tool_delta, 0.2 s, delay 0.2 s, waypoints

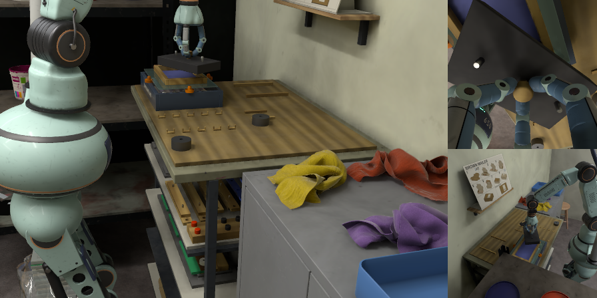R -103 311 1613, 0 100 -1, 79 0 -61, 16, tips 0 -16 146, 15 9 146, -13 8 146. Base. Camera 495, 1 37 93, 100 -3 0

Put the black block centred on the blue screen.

R527454490500501535509t500529481i465480471m536479469 B499499500
